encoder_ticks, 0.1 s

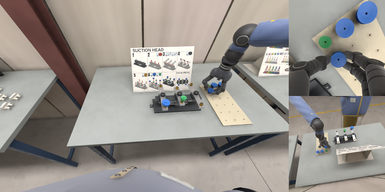R joints 120 49 -129 110 -69 12 -99, 720 -369 42, 0 -1 -100, -42 -91 1, 26, tips 0 -23 175, 15 26 177, -15 25 177. Torso joints 615. Base. Camera 133 5 577, 65 11 -76, 16 -99 -1
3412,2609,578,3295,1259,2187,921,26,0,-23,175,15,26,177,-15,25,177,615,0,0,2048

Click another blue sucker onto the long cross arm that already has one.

3412,2609,578,3295,1259,2187,921,9,0,-5,169,15,10,172,-15,10,172,615,0,0,2048
